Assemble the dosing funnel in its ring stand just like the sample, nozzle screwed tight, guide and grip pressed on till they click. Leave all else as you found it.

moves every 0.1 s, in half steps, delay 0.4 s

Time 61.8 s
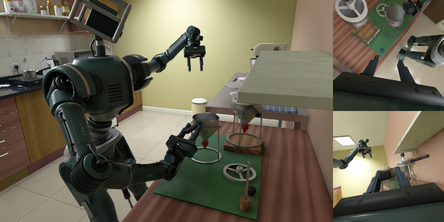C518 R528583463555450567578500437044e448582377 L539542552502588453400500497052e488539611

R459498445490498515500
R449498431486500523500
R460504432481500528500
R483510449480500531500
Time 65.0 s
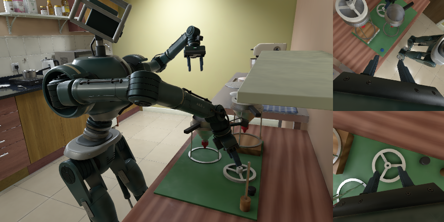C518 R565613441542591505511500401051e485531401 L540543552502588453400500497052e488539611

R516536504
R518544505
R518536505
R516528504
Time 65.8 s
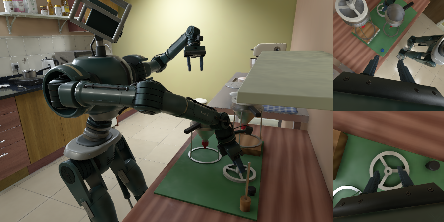C518 R570621442542591504511500401051e487539405 L540542552502588453400500497052e488539611

R498498501500500500464
hold
hold
hold
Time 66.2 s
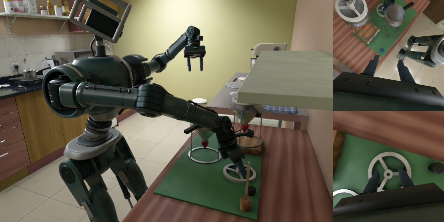C518 R571623442542591505510500401051e488542407 L539543552502588453400500497052e488540611

hold
hold
hold
hold
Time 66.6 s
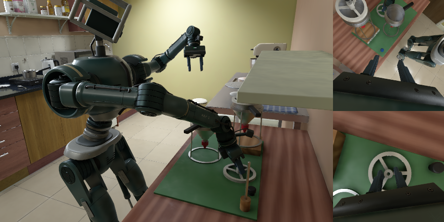C518 R571623443542591504510500401026e488541407 L539542552502588453400500497052e488540611

R502470499500500500490
R501438502
R496408507500498500500
R488398516500494500500e487432485 L500500500
R481392528500492500500e484428488
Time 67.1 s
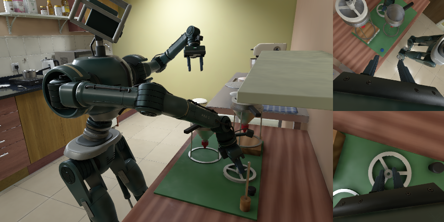C518 R571623442542591504510500401021e488541407 L540542552502588453400500497052e488540611

R473394537500490500500e483432490
R468398542501488502500e481440493
R469398544501486502500e480442497
R468400547500486500500e482446501
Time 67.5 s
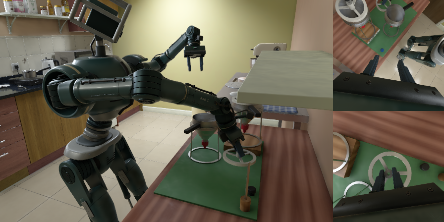C518 R569603445542590505513500401021e486530404 L540542552502588453400500497052e488540611

R463402552500484500500e480446504
R455414563500482500500e482452509
R447428571500478500500e485458513
R440450582502476499500e490466515
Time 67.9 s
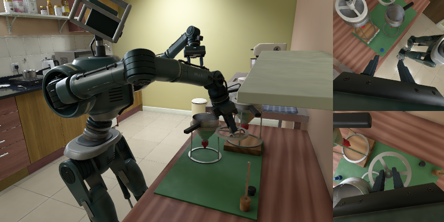C518 R562582454541591509522500402021e482517403 L540543552502588453400500497052e488539611

R439468586502478499500
R449496571500484500500
R464516550
R482516526
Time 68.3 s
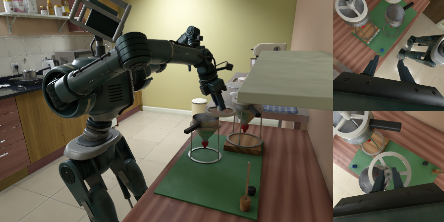C518 R552565467540590515535499407021e479506405 L540543552502588453400500497052e489540611

hold
R500500500
hold
R500504500502500499500
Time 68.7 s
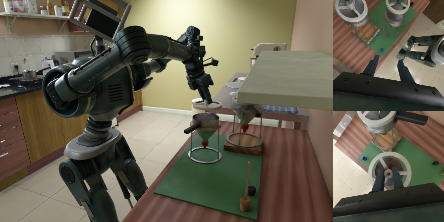C518 R542565480539590518544499410021e478503409 L540543552502588453400500497052e488539611

R498520499505500495500
R493538498506500490500e494500487
R493546498505500488500
R494544500504500493500
R496534501503500497500
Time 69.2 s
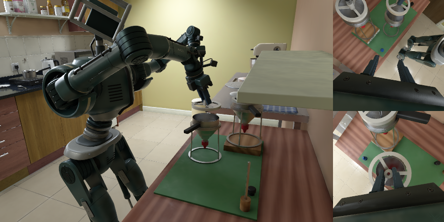C518 R542565481539590519544500410021e479503409 L540542552502588453400500497052e488539611

R500522500
R505510503
R509506504499500502500
R507504504495500505500
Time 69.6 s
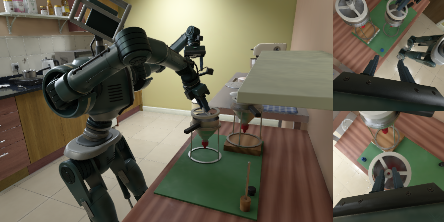C518 R541574480545587522544500410021e478504407 L540542552502588453400500497052e488540611

R505506503494500508500
R502506501496500509500
R500506500496500509500
R498504501
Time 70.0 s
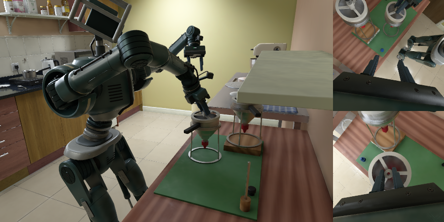C518 R542577481545587522544501410021e479506408 L540542552502588453400500497052e489540611

R498504501499500502500
hold
hold
R498510499
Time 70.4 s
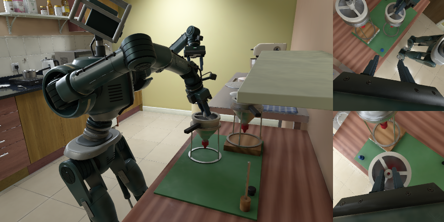C518 R542578481539590519544500410021e481508410 L540542552502588453400500497052e489540611

R498518499
R498526499
R498534499
hold
R498536499
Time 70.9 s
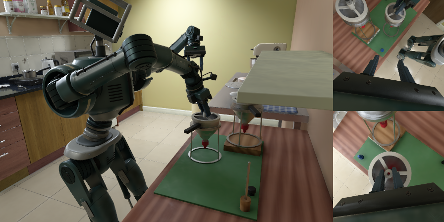C518 R542578481538590519544500410021e482508410 L540542552502588453400500497052e489539611

hold
hold
R498542499e509512510
R498548499e509512510
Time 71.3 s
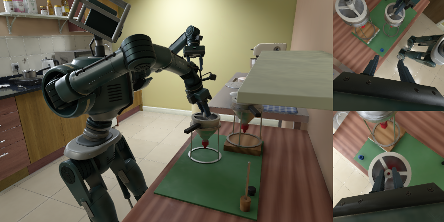C518 R542579481540590520544500410021e482508410 L539542552502588453400500497052e488539611

R498548499
hold
hold
R498534499
R498520499
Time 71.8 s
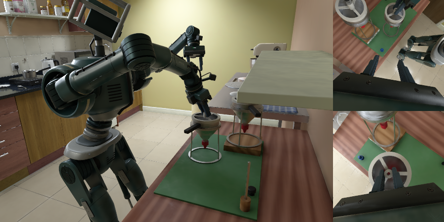C518 R542579481540589520544500410021e481508410 L539542552502588453400500497052e488539611

R498508499
R498498499
R498496499
hold
R500496500
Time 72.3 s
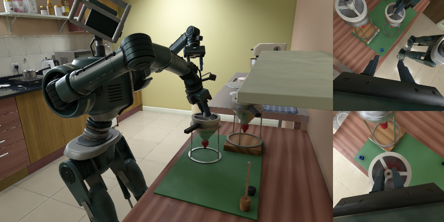C518 R542579481540590520545500411021e481507410 L539543552502588453400500497052e488540611

hold
hold
hold
R500502500
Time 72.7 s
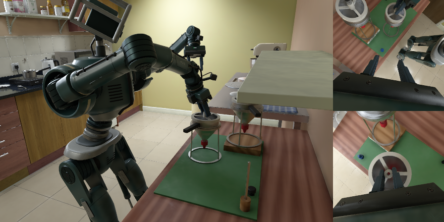C518 R542579481538591519544500410021e481508410 L540542552502588453400500497052e489540611

R500504500
R500504500
R500502500500500500521
hold
R500502500
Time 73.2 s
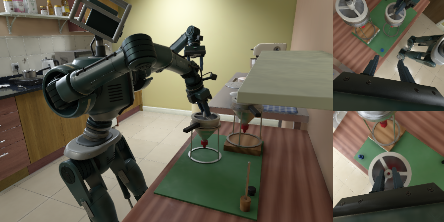C518 R542578481538591519544500410021e481508410 L540542552502588453400500497052e489539611

hold
R500498500
R500474500
R500448494
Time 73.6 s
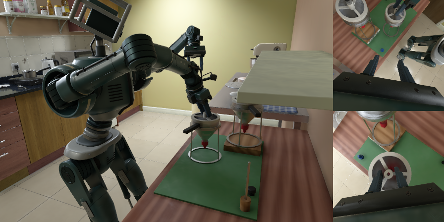C518 R542579481538590519544500410038e481508410 L540542552502588453400500497052e488539611

R505440467498510501500e477470484
R509450435498520501497e471470473
R512478409498528501500e472482460
R514506394498532501500e474494453
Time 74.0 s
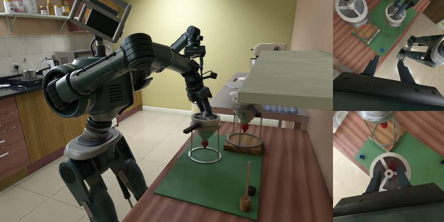C518 R542575481538591519544500410042e481507410 L540542552502588453400500497052e488539611

R514520390498532501500e475498455
R516520389498532499500e473500458
R516518389497534497500e474502460
R514518390499534496500e476504461
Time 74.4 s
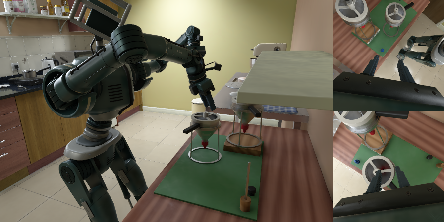C518 R544567467540591512530499405039e476502404 L540542552502588453400500497052e489540611

R514520390499534496500e477506463
R514520388498534494500e478506467
R514520390498532492500e479508469
R514518390500532492500e479510471
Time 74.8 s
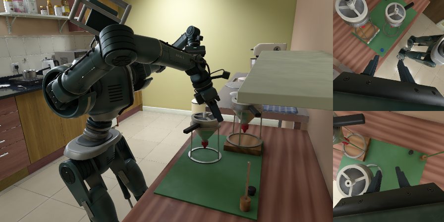C518 R548571443543590501506498400039e470502395 L540542552502588453400500497052e489540611

R514518390500532492500
R514516396500532492500
R511514414500526492500e487530468
R509510435500518494500e490528474
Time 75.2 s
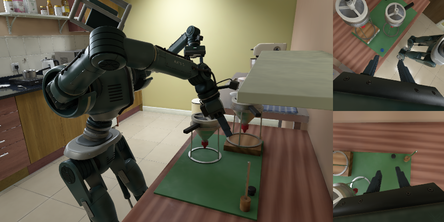C518 R551575420546588490482498402039e466504387 L540542552502588453400500497052e488539611

R505506465499510496500e494516485
Re499504498
hold
hold
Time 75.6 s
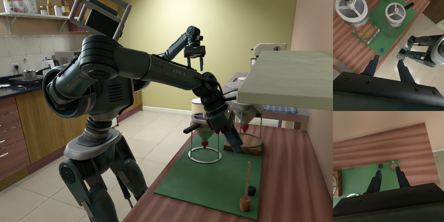C518 R554578400548585481462500407039e462508381 L540542552502588453400500497052e489540611

R509516495
R520532490
R526540488
R524536491
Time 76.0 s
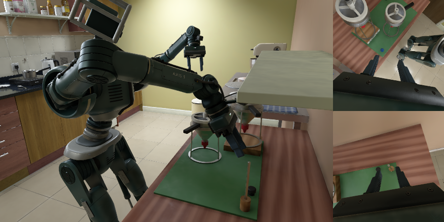C518 R554579397549585479459500409039e462510379 L540543552502588453400500497052e489540611

R518528491
R513520494
R508512498
hold
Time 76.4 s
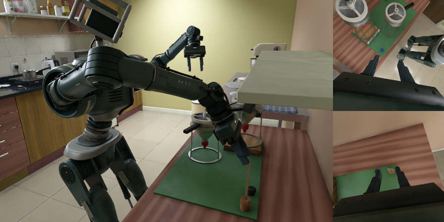C518 R558585395548585479460500409039e465514380 L540542552502588453400500497052e489540611

hold
R499500498500500500468
R499500498
hold
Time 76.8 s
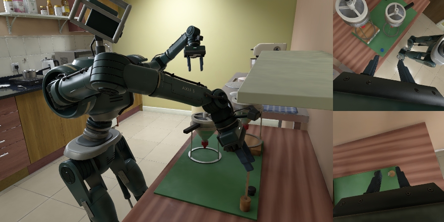C518 R561589394549585479460500409039e467517381 L540542552502588453400500497052e489540611

hold
hold
hold
hold
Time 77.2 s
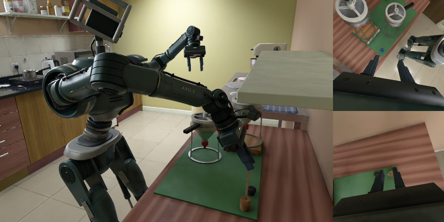C518 R561589394549585479460500409020e467518381 L540542552502588453400500497052e489540611

R500500500500500500497
hold
hold
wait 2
R500472500e497482503
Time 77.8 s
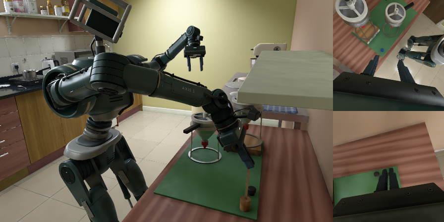C518 R561589394549585479460500409007e467518381 L540542552502588453400500497052e489540611

R501442502e490470503
R501412504e485460504
R496404509500498500500e483460505
R494406537500492500500e484458511
R488424566501488502500
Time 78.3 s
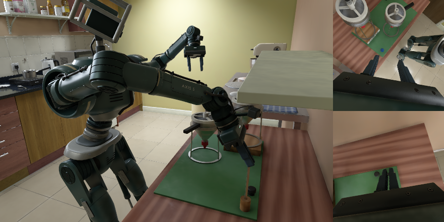C518 R561585394549585479460500409006e467516381 L540542551502588453400500497052e489540611

R483440588501484502500
R481448595501482502500
R480452599501482502500e502466529
R480454599501482502500e505466532
